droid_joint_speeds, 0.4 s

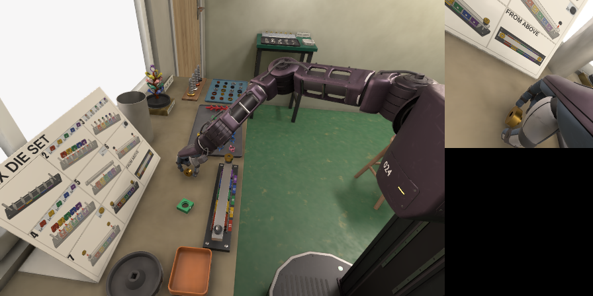R joints 86 37 -112 87 46 -56 93, 604 -168 17, 2 7 -100, 94 -33 0, 24, tips 13 14 104, 13 65 105, 6 37 62, -8 33 55, -18 33 50. Torso joints 602. Camera 444 370 568, 7 -77 -63, -99 -12 3

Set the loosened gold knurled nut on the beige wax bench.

[0.05, -0.75, -0.34, -0.64, 0.30, -0.76, -0.53, 0.70, 0.000, 0.000, 0.000, 0.000, 0.000, 0.000, 0.000, 0.000, 0.000, 0.000, 0.000, 0.000, 0.000, 0.000, 0.000, 0.003]
